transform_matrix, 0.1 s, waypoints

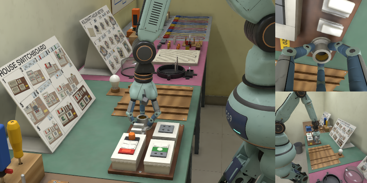R 371 -60 33, 3 -1 -100, 77 -64 3, 35, tips 0 -25 147, 23 13 146, -23 12 146. Base. Camera 613 1020 611, -19 -90 -39, -98 22 -3
matrix: 0.641 0.767 0.032 0.371 0.767 -0.641 -0.015 -0.060 0.009 0.034 -0.999 0.033; gripper: 0.035; thumb: 0.000 -0.025 0.147; index: 0.023 0.013 0.146; middle: -0.023 0.012 0.146
base: 0.000 0.000 0.000

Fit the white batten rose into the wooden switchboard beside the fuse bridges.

matrix: 0.642 0.766 0.029 0.372 0.767 -0.642 -0.011 -0.059 0.010 0.029 -1.000 0.029; gripper: 0.019; thumb: 0.000 -0.017 0.146; index: 0.007 0.007 0.143; middle: -0.008 0.008 0.145
